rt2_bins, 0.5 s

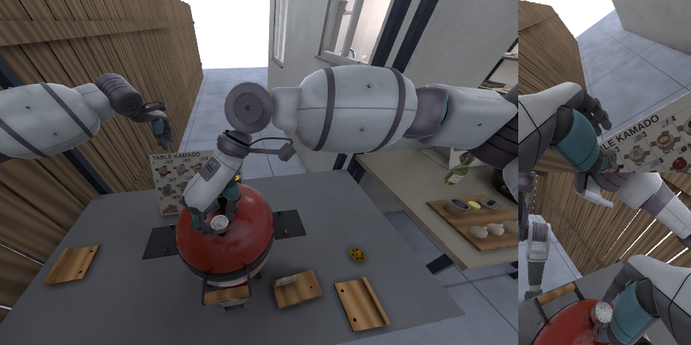R 387 152 385, 0 0 -100, -76 65 0, 18, tips 20 30 153, 23 83 155, 9 55 79. L 721 521 352, 0 0 -100, -93 -37 0, 34, tips 22 -31 153, 34 -85 154, 9 -85 154. Base. Head 12 41. Camera 188 17 730, 74 15 -66, 20 -98 0

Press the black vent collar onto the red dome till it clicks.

0 128 128 128 128 128 122 248 129 129 128 128 128 128 128 129 127 128 128 128 128 128 128 184 128 128 128 128 128 128 128 128 128 128 128 128 128 128
